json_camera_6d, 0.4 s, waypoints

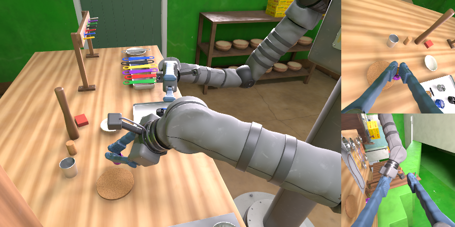R -3 -70 597, -1 39 -92, 1 -92 -39, 43. L -140 97 532, -69 31 65, 18 -80 58, 3. Camera 1308, 2 -80 -60
{"right": {"position": [-0.003, -0.070, 0.597], "rotation": [1.000, 0.015, -0.002, 0.013, -0.922, -0.388], "gripper": 0.043}, "left": {"position": [-0.140, 0.097, 0.532], "rotation": [-0.701, -0.518, -0.491, 0.183, -0.795, 0.578], "gripper": 0.003}}

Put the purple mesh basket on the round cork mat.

{"right": {"position": [-0.003, -0.070, 0.597], "rotation": [1.000, 0.015, -0.002, 0.014, -0.922, -0.387], "gripper": 0.043}, "left": {"position": [-0.167, 0.143, 0.546], "rotation": [-0.511, -0.795, -0.327, 0.381, -0.551, 0.743], "gripper": 0.000}}
